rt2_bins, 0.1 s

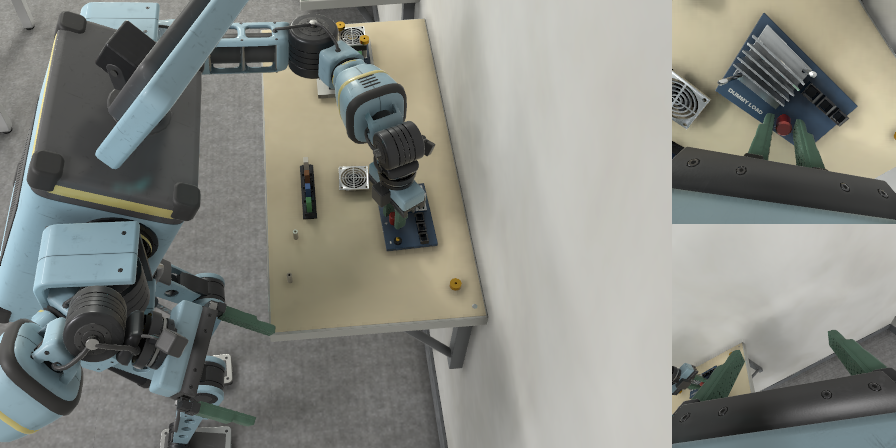R 289 -451 341, 85 -15 -51, -25 -96 -13, 110. L 532 -5 32, 0 0 -100, 49 -87 0, 26. Base. Camera 386 -881 1272, 2 57 -82, 100 -8 -3

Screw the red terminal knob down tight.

0 128 128 128 128 128 128 0 128 128 128 128 128 169 195 128 128 128
